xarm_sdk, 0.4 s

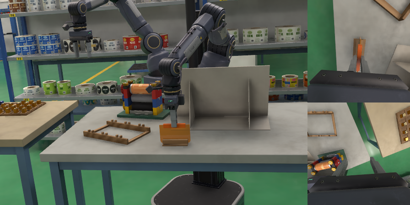R 425 -377 322, 0 0 -100, 0 -100 0, 70. L 611 214 87, -1 0 -100, -93 -36 0, 11. Base. Camera 1878 925 565, -82 -51 -26, -51 85 -8
right.set_servo_cartesian([425.0, -377.3, 321.5, 179.9, 0.1, -0.2])
right.set_gripper_position(538)
left.set_servo_cartesian([611.0, 214.2, 86.6, 179.8, 0.3, -69.0])
left.set_gripper_position(86)
base.move(0.0, 0.0, 0.0)

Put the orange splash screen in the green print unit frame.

right.set_servo_cartesian([425.0, -377.4, 321.5, 179.9, 0.1, -0.2])
left.set_servo_cartesian([611.4, 214.2, 165.5, 179.8, 0.3, -69.0])
left.set_gripper_position(4)
